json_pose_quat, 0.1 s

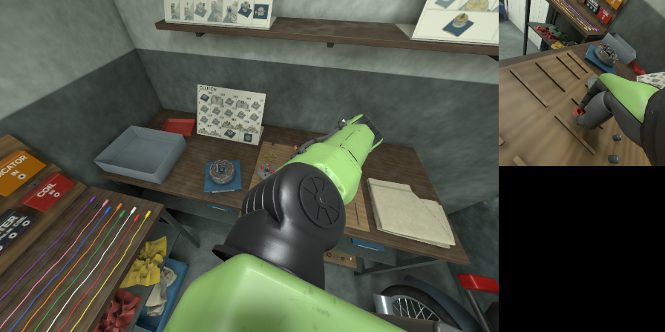R 67 -602 44, -1 1 -100, 91 42 0, 5, tips 15 31 124, 16 59 125, 7 44 68, -10 41 60. Base. Head -66 52. Camera 80 -69 752, 25 -56 -79, -91 -41 0
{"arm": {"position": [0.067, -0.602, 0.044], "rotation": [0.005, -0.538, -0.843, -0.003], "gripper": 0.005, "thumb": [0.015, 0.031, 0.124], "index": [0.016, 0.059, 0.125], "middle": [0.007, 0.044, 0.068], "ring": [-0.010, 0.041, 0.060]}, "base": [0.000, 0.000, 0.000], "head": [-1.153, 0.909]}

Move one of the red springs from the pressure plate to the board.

{"arm": {"position": [0.067, -0.602, 0.042], "gripper": 0.000, "thumb": [0.016, 0.037, 0.122], "index": [0.017, 0.053, 0.124], "middle": [0.007, 0.044, 0.067]}}
